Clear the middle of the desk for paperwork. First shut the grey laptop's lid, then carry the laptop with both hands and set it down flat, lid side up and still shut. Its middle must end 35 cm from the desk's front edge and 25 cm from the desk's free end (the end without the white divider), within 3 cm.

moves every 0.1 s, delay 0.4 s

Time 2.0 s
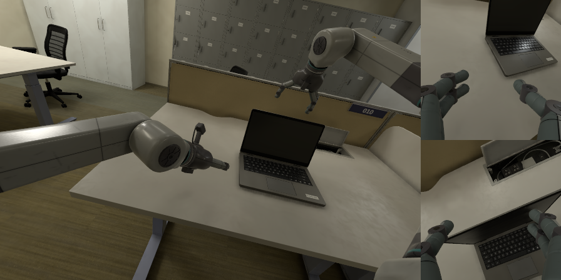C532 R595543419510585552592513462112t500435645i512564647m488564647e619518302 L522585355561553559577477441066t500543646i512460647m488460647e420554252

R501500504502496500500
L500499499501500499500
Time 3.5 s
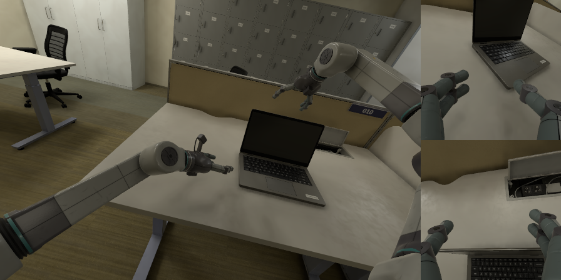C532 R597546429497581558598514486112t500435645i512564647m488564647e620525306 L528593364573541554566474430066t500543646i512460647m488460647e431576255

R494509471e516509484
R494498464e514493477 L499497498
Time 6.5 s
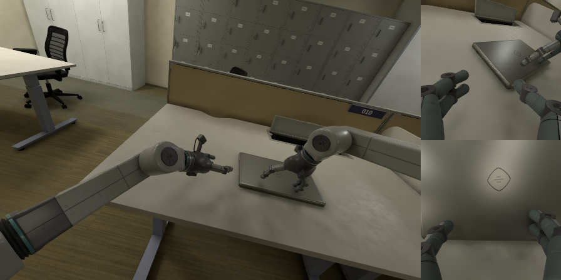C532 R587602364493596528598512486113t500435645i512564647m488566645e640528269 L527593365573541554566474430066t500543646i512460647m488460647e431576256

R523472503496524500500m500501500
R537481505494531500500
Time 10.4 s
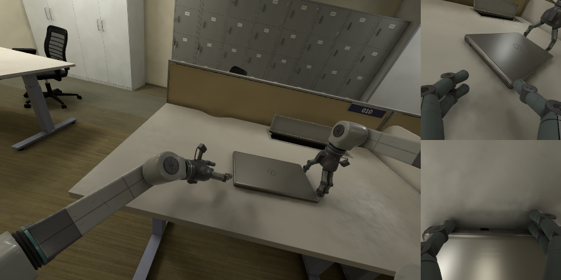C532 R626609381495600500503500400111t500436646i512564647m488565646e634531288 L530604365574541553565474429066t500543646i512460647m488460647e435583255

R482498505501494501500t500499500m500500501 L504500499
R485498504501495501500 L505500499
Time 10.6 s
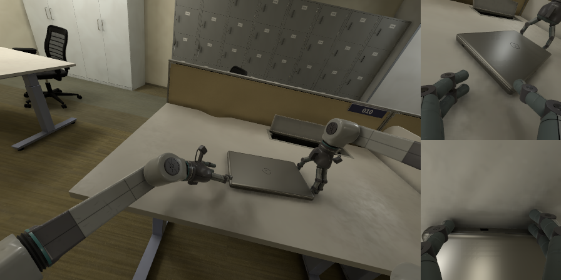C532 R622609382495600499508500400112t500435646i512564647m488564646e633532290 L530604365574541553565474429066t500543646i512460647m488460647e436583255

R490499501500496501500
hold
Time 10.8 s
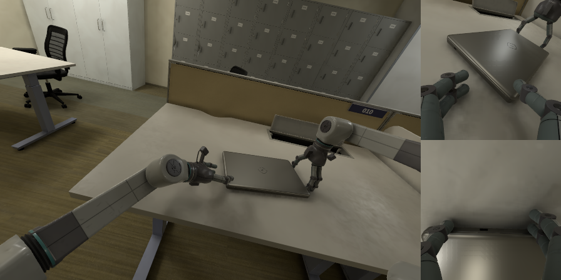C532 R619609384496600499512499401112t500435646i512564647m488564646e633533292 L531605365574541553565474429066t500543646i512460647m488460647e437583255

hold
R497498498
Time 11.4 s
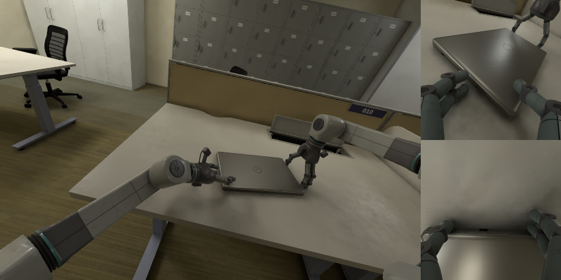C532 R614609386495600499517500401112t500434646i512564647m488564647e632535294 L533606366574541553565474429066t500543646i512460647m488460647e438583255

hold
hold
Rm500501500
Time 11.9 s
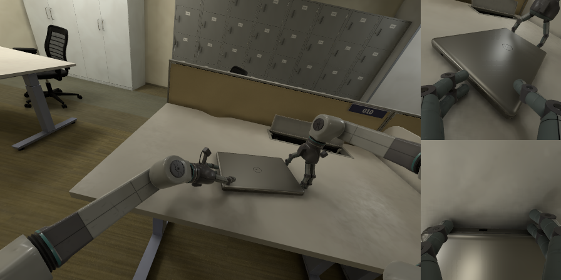C532 R614610386495600499517500401112t500434645i512564647m488563646e632535294 L533606365574541553565474429066t500543646i512460647m488460647e438583255

R498499497500503500500 L496498505501502500500
R496500497500503500500 L496499506
R492499499500500500500 L499499503500501500500
R489499500 L504498500
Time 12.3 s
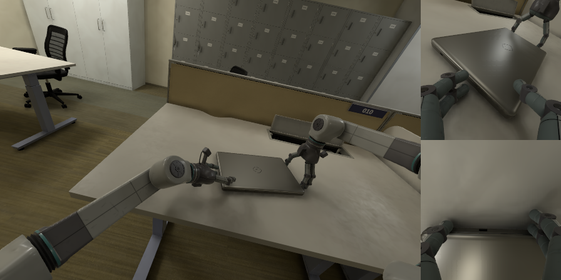C532 R614610386495600499517500401113t500434645i512564647m488564646e632535294 L533606366574541553565474429066t500543646i512460647m488460647e438583255

R489499500 L507498499
R488499499 L509498499
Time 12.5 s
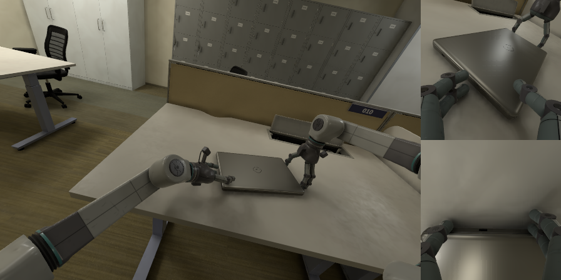C532 R614610386495600499514500401112t500435645i512564647m488564646e632534294 L532606367575541552564474427066t500543646i512460647m488460647e441584255

R486499498t500499500 L511498499
R483499497m500498501 L513498499
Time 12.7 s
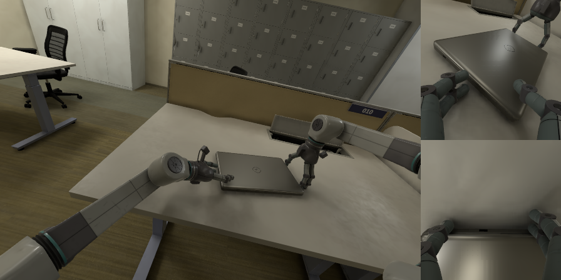C532 R613610386495600499515499401112t500436646i512564647m488565646e632535295 L533606368575541551563474427066t500543646i512460647m488460647e442584256

R481499497t500498499 L515499498m500507501
R482499498500498502500m500498501 L516499498m500511502
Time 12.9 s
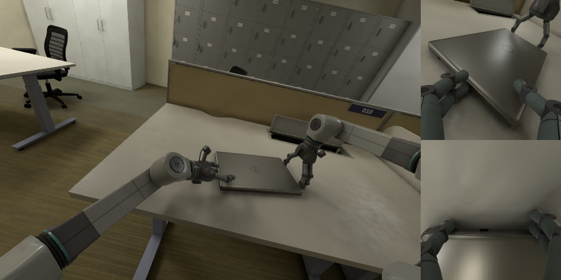C532 R612610386496600499515500401112t500436646i512564647m488566646e632535295 L533606368575541552564474428067t500543646i512460647m488458646e442584256

Rm500498501 Lm500517503
Lm500522503
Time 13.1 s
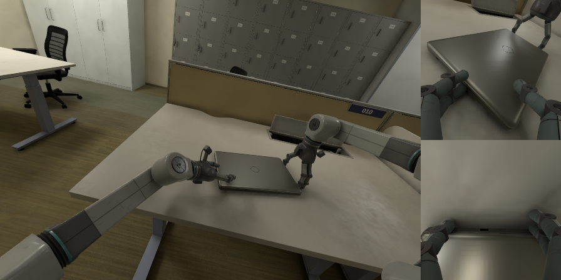C532 R611610386496600499514500401112t500436646i512564647m488566646e632535295 L534606369574542553565475429070t500543646i512460647m488452645e443583257

R486499498 Lm500527503
Lm500530502
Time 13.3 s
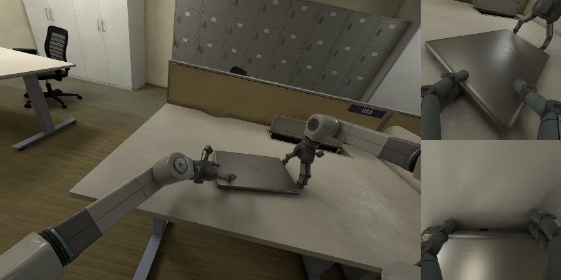C532 R610610386497600499513499401112t500435646i512564647m488565646e631535296 L535605369573542554567475430073t500543646i512460647m488445644e443582257

R487499498m500498500 Lm500534502
R487499498500496505500t500499500 L514500495m500537501
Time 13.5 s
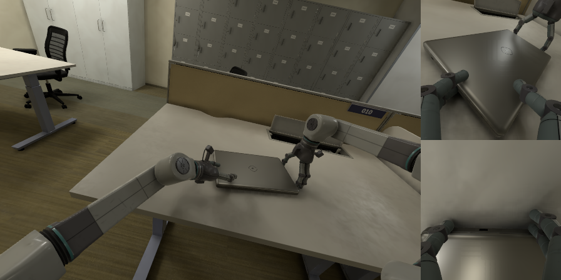C532 R610610386497600499512499401112t500435645i512564647m488565647e631535296 L535605370572542555567476430074t500542646i512460647m488443644e443582257

R488497498500496511500 L514498495m500540501
R489495498500496516500 L515496494m500542500
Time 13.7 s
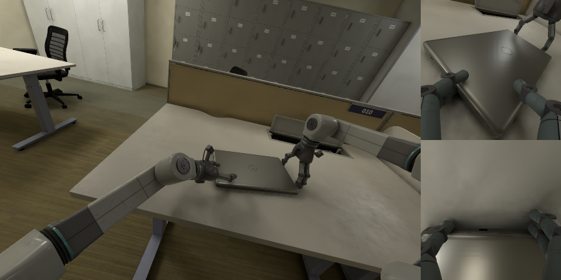C532 R610610386497600499512499401112t500435645i512564647m488564647e632535296 L535605370572542555568476430074t500542646i512460647m488442644e443581257

R489493498499496519500 L517493494m500544498
R489489498500496519500 L517487494m500546497
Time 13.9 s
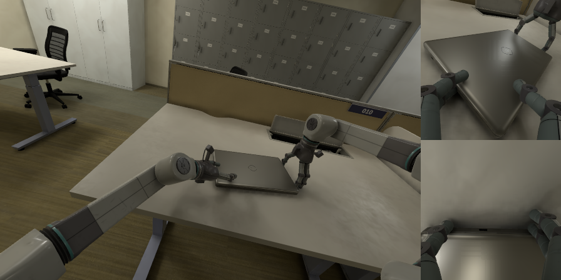C532 R610610386497600498512499401112t500434645i512564647m488564647e632535296 L535605370572542556568476430074t500542646i512460647m488443645e443581257

R488481497500496516500t500501500m500501500 L518479493m500548495
R488473496500496512500 L518470492m500550494
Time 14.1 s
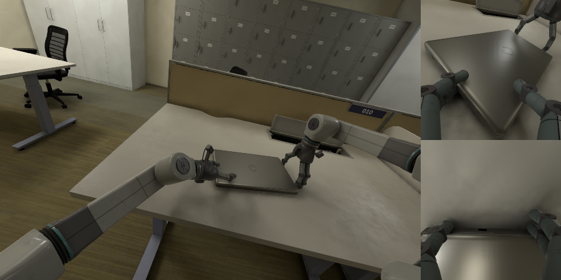C532 R610610386489599498512499401113t500434645i512564647m488563647e632536295 L534605370571543556568476431073t500542646i512460647m488445645e442581257

R487468496501496508500t500503501m500502500 L518464491m500551493
R487472496501496505500e499506505 L519467491m500552493
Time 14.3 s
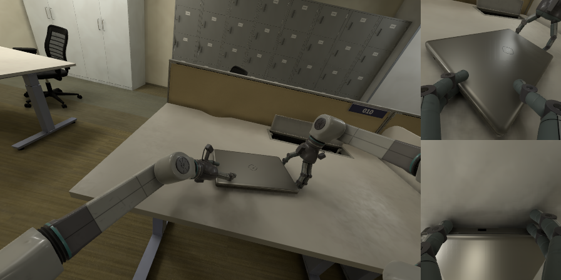C532 R610609386478597497512499401113t500433645i512565647m488562647e633537294 L534605370571543555568476431073t500542646i512460647m488445646e442580257

R487482497t500503501m500502500 L519478492m500552492
Rt500503501 Lm500553491
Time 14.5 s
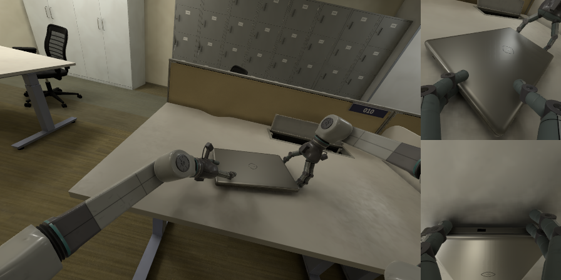C532 R610606385469595496512500401114t500432645i512564647m488562647e634537292 L534602369571543555568475431073t500542646i512460647m488444646e441577256

Rt500503501m500502499 L519493493m500553490
R487496497 Lm500553489
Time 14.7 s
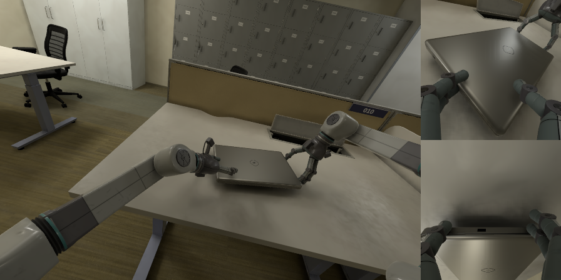C532 R610600386467594497512501401113t500433645i512564647m488563647e634536291 L534596370571543555568475431073t500542646i512460647m488445646e440574257

hold
hold
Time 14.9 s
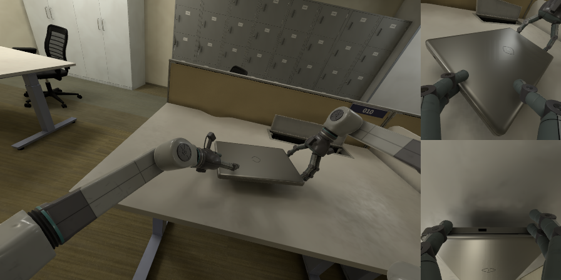C532 R610598386467594497512501401113t500434645i512564647m488563647e634537292 L534594370571543555568475432073t500542646i512460647m488446646e440574258

hold
hold
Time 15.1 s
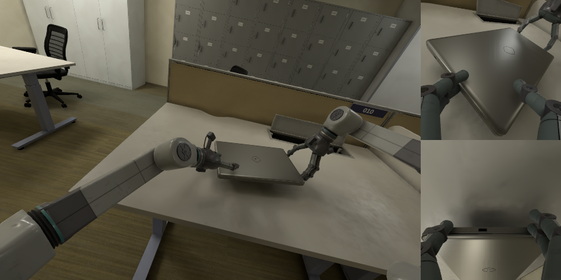C532 R610598386467594497512501401113t500434645i512564647m488564647e634537291 L534594370571544555568475432072t500542646i512460647m488447646e440573257

R476495501 L512492496501505497500
R466495506 L504492500501502498500
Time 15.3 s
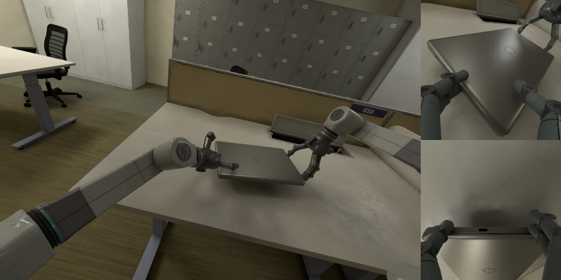C532 R610598385467594497512501401112t500435646i512564647m488565646e634537292 L534594370571543555569475432071t500542646i512460647m488449645e440573257

R454495510500495503500m500499501 L494492504501499498500
R447495514t500501500 L488491507501497498500
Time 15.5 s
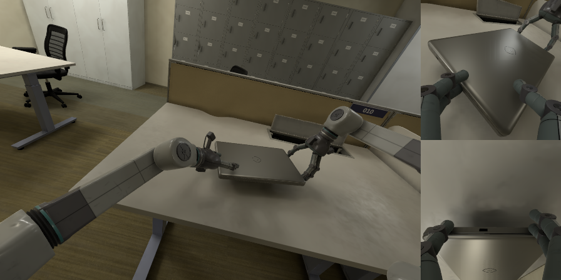C532 R610598386467594497512501401112t500435646i512564647m488565646e634537292 L533594370571543555569475432071t500542646i512460647m488450645e440574257

R442495516500494504500 L484491509500496498500
R440495516m500498501 L483491511500495499500
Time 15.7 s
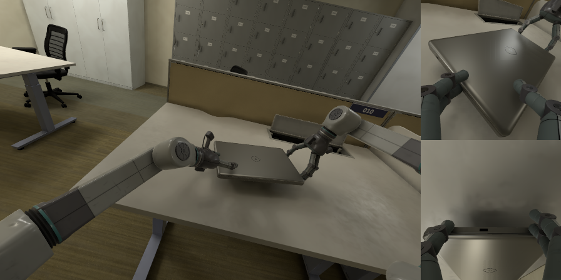C532 R607598387467594497512501401112t500436646i512564647m488565646e633538294 L530594371569544557571475434071t500542646i512460647m488450645e438573257

R439495516501495504500 L482491512500495499500
R440495516501495504500t500501500e466554540 L483490512500495498500
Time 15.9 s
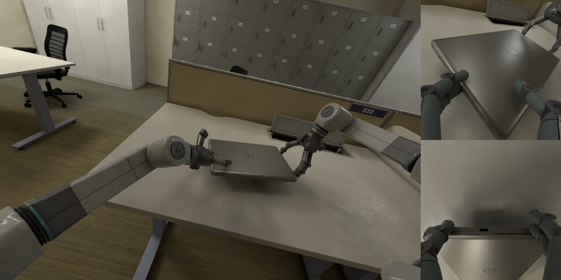C532 R597598392468595496514500401112t500436646i512564647m488566646e631541298 L521594375564545563576475441071t500542646i512460647m488449645e436571257

R439494517501495504500t500500499m500498501e458548540 L482491512500494498500
R437493517501495504500t500499500 L482491513500494498500
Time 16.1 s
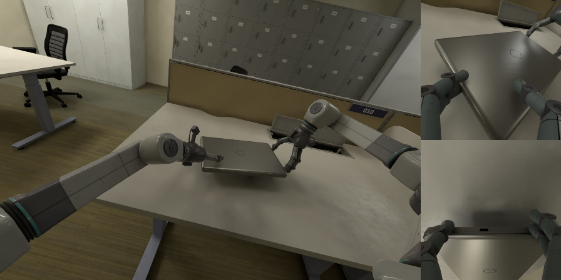C532 R590598395468595495515500401112t500436646i512564647m488565647e628548304 L515594378559546566580475446071t500542646i512460647m488449645e433568256

R437493516501495504500t500499500m500497500 L482492513500493498500
R436494516501495504500m500497500 L482492514500493498500
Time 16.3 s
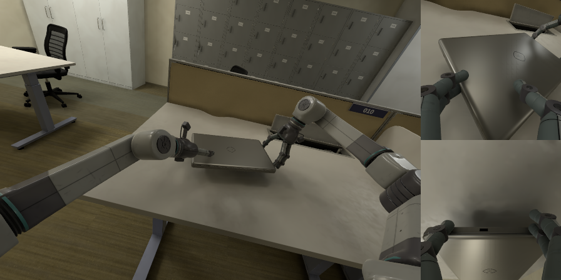C532 R581598399468595495517500401112t500436646i512564647m488565647e623558311 L507593382553547570585475453071t500542646i512460647m488449645e431566256

R437494516501495504500m500497500 L482491514500493498500
R438493516501495503500 L482492514501493498500
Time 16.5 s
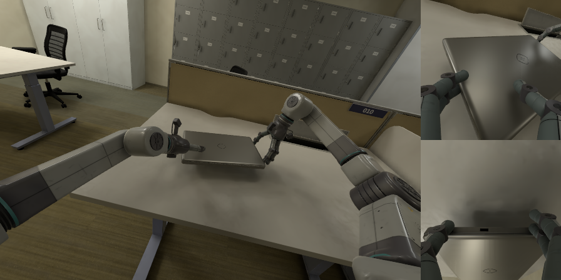C532 R571598404468595494518500402112t500436645i512564647m488565647e615565318 L498593386547548574588476460072t500542646i512460647m488448645e430564256

R438494515501495503500 L482493514502492497500
R440496514 L482496513502492497500
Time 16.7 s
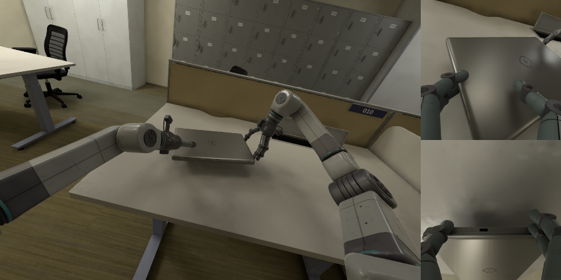C532 R561598408467594494520500402113t500435645i512564647m488564647e606568324 L489593390539550577592476469073t500542646i512460647m488446645e431562256

R449506510501496504500 L491506509501495497500
R461515506502496503500 L502516505501498497500
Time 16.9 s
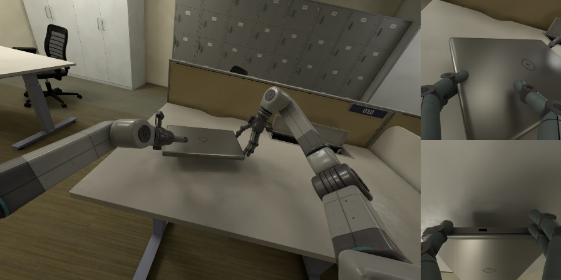C532 R551598413468594493521500402113t500434645i512564647m488564646e597568329 L480593394533550580594476476073t500542646i512460647m488445645e432561256

R474520500502497500500 L514520500
R480517496503497495500t500502501m500498501 L521518497
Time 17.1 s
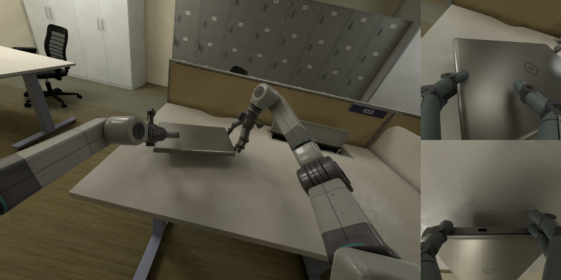C532 R542598417468594492522500403113t500434645i512564647m488564646e588567333 L471593398526550583596476485074t500542646i512460647m488444645e433561257

R482510494505497485500 L523512494
R481503493507497477500 L523506493
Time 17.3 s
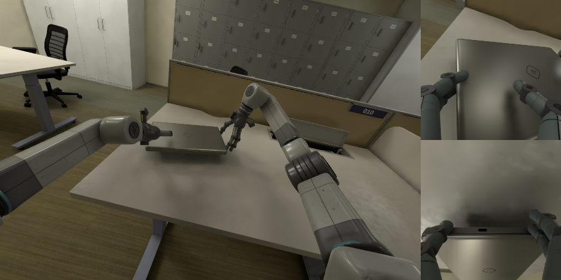C532 R536604420468595492523500403113t500434645i512564647m488564646e583567335 L466599401521550584597476490074t500542646i512460647m488443645e436564257

R482499493505497484500 L523500493
R484498495503497495500 L523500494501503497500
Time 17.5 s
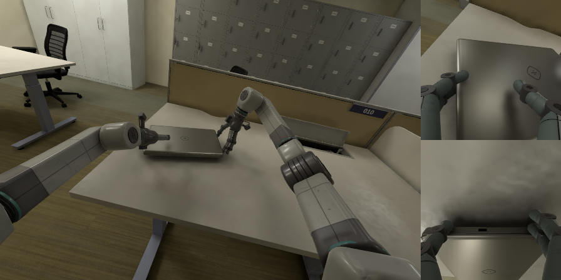C532 R536608420473596493523499403113t500434645i512564647m488564646e581568334 L466603401521550584597476490074t500542646i512460647m488443645e438567257

R486499496
R486499496501497502500
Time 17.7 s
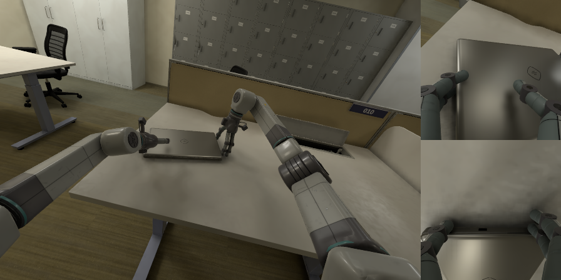C532 R535610420495600498523499403113t500434646i512564647m488564647e578567336 L465605402521549584597477489074t500542646i512460647m488444645e439569258

Rt500501500
hold
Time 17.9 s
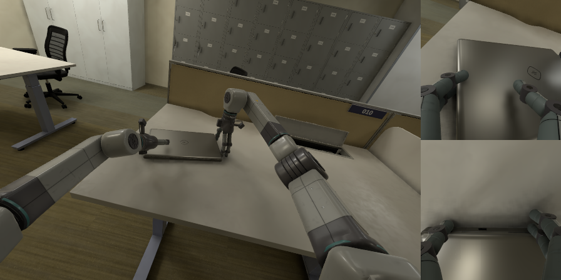C532 R535610420497600498523499403112t500435646i512564647m488564647e577567337 L465606402521549585597477490074t500542646i512460647m488444645e439569259

hold
hold
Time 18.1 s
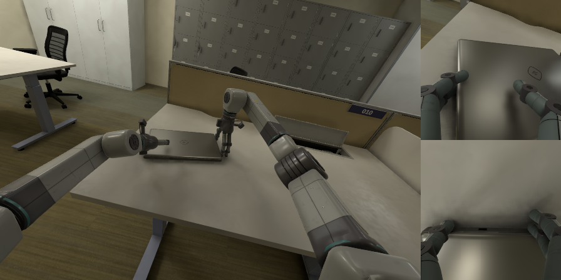C532 R535610420497600498524499403112t500435646i512564647m488564647e577567337 L465606402520549585597478490073t500542646i512460647m488444645e439569259

R491499497t500495500i500505500m500503501 L515499493t500508500i500491500m500548494
R497499498t500489499i500510500m500507501 L507498491t500513500i500486500m500543497
R502499498t500488499m500510501 L498498490t500518500i500482500m500536500
R507497499t500488498m500511499 L493497489t500518500i500481500m500525503
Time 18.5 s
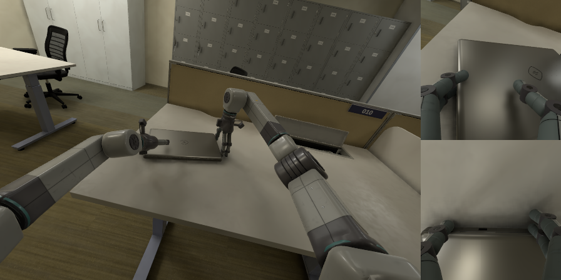C532 R535610420497600498524499403112t500435646i512564647m488564646e577567337 L465606402520549585597478490073t500542646i512460647m488445645e439569259

R512496500t500490497m500509498 L491494489t500520500i500482500m500509506
R515493501m500503499 L490490489t500517500i500486500m500495507
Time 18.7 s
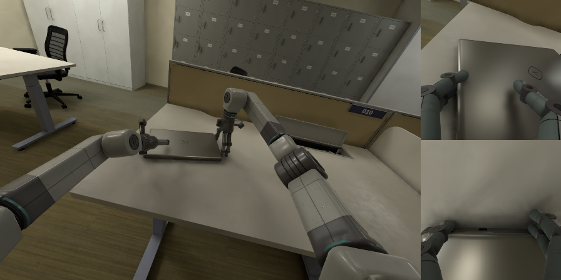C532 R535610421496600498524499403115t500434646i512567647m488565647e577567337 L464606401520549585597478490076t500546646i512456647m488449646e437569258

R516487501t500502500m500498500 L491482486t500509499i500490499m500486504
R514479499501500500500t500504501 L493475482m500470497
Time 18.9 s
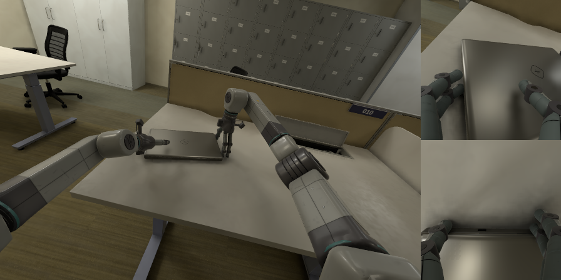C532 R536610420495600499525500403126t500428646i512574646m488572648e579567336 L462606400522549584596476488087t500557646i512445647m488460648e433570257

R512468493507500501500m500497500 L497467475m500470493
R512459487513500502500 L499460468m500475493e465463484
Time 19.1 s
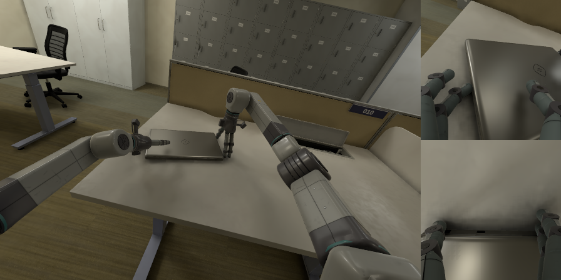C532 R540609421495600499526500403126t500421644i512574647m488578646e580566336 L460605398524548584596475487108t500572646i512431647m488464653e429569255

R514454477517500502500 L501456464t500501500e468457482
R514456469517500501500 L502457463m500493497
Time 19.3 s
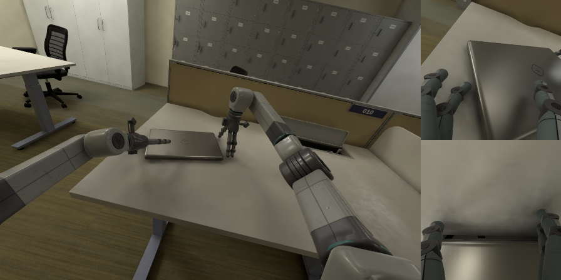C532 R542607421495600499526500403126t500422644i512574647m488576647e581565336 L458602396524548584596474487116t500575646i512427647m488456655e423566253

R513463468516500501500 L502464468
R510472472515500501500 L500473473
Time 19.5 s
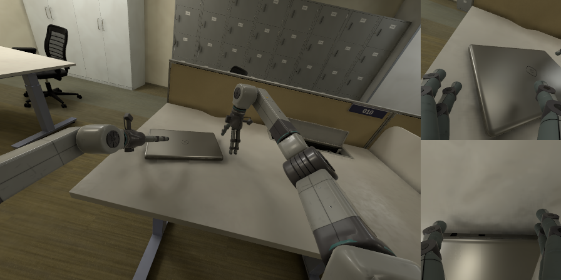C532 R544600420494600505526506404126t500425645i512574647m488574647e590564333 L458595391524548584596474487126t500574645i512426647m488436651e415557249

R505485483509500501500 L500486484
L500494494
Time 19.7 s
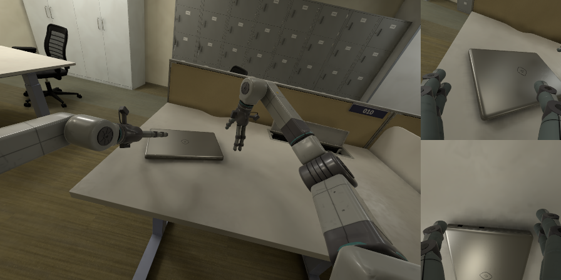C532 R547590415493598518526519405126t500425645i512574647m488574647e602564328 L458586384524548584596474487126t500575645i512426647m488428648e409547245

hold
hold
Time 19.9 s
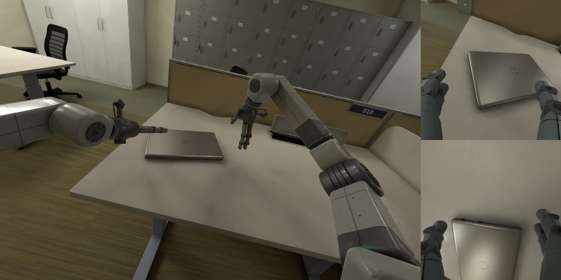C532 R550583410493595530525530408126t500425645i512574647m488574647e611562323 L458579378524548584596474487126t500575645i512426647m488426647e405541241

R500497498
hold
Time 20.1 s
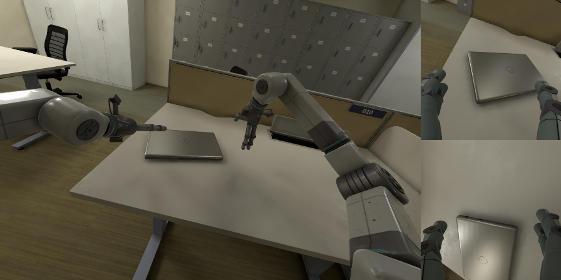C532 R550581407492593535525536410126t500425645i512574647m488574647e613561322 L458577375524548584596474487126t500576645i512426647m488426647e404540241

R500497497 L500497497
R500497497 L500497497
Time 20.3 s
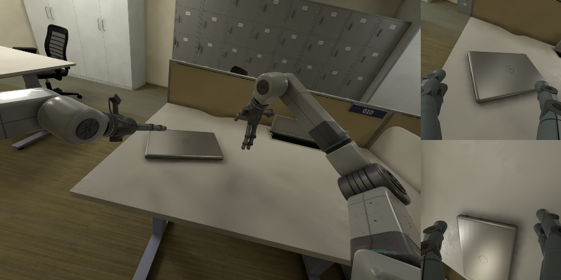C532 R551581407492594534525535410126t500425645i512574647m488574647e613561321 L458577375525548584596474487126t500575645i512426647m488426647e404540240

hold
hold
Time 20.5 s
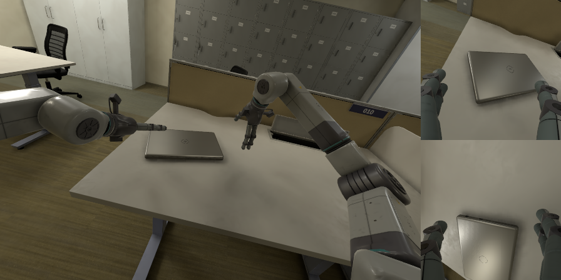C532 R551581407492594534525535410126t500425645i512574647m488574647e613561321 L458577375525548584596474487126t500575645i512426647m488426647e404540240

hold
hold
